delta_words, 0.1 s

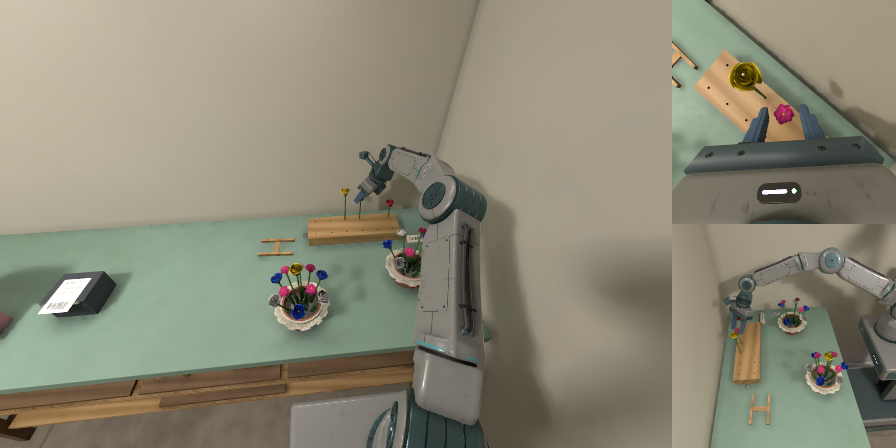R 97 587 811, -36 88 30, 63 0 78, 44. Base. Camera 736, 0 67 74, 100 0 0

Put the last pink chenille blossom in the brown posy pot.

R right 1 down 10 tipaway 0 B500500500
